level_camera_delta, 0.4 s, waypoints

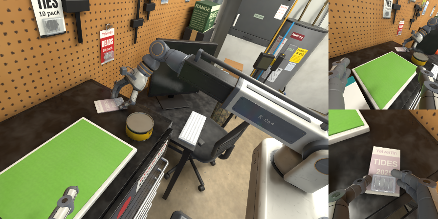R -93 431 519, -52 81 -26, -58 -11 80, 43, tips 0 -31 145, 12 23 144, -12 35 147. L -153 283 80, -30 33 90, 94 -5 33, 126, tips 0 75 145, 12 -74 147, -12 -74 147. Camera 771, 13 64 76, 98 -20 0

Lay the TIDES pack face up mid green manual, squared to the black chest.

R498486494499504500485t500511497i500499500m500487498 L500500500
